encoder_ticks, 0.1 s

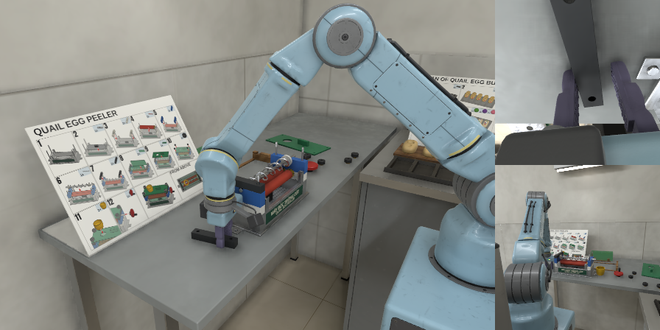R joints -25 43 1 101 -13 41 5, 535 231 14, 1 0 -100, 21 -98 0, 30. Torso joints 585. Base. Camera 109 755 474, 52 -77 -38, -83 -56 0
1764,2539,2065,3196,1905,2516,2102,30,585,0,0,2048

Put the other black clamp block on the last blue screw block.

1763,2541,2064,3192,1902,2526,2099,0,585,0,0,2048
